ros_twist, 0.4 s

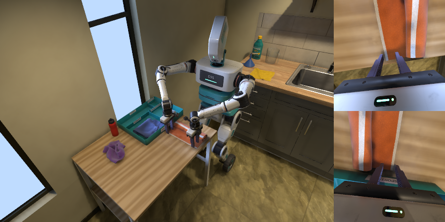R 520 -119 33, -5 0 -100, 100 -1 -5, 44. L 516 115 33, -5 0 -100, -100 0 5, 44. Base. Camera 1356 675 1132, -56 -55 -62, -65 75 -7

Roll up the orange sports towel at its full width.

right_twist: {linear: {x: 0.001, y: -0.001, z: -0.029}, angular: {x: 0.00, y: 0.01, z: 0.01}}
right_gripper: {position: 0.044}
left_twist: {linear: {x: 0.000, y: 0.001, z: -0.031}, angular: {x: 0.00, y: 0.01, z: -0.01}}
left_gripper: {position: 0.041}
cmd_vel: {linear: {x: 0.000, y: 0.000}, angular: {z: 0.000}}
